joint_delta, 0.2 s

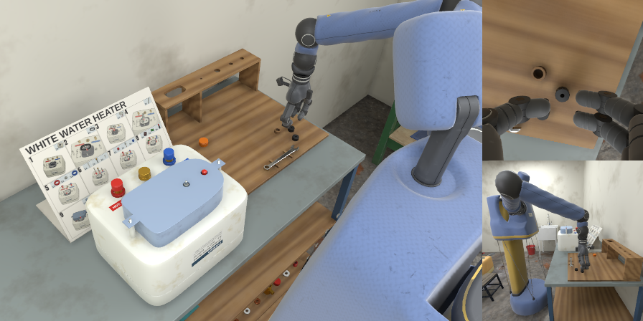R joints 109 63 -128 101 -67 4 -157, 703 -538 58, 0 1 -100, 23 -97 -1, 30, tips 0 -27 158, 15 26 160, -15 25 160. Torso joints 705. Base. Camera -84 528 1113, 50 -52 -70, -67 -74 7

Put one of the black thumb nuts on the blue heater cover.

R485497500497512494501499t500500500i500500500m500500500 B500500500
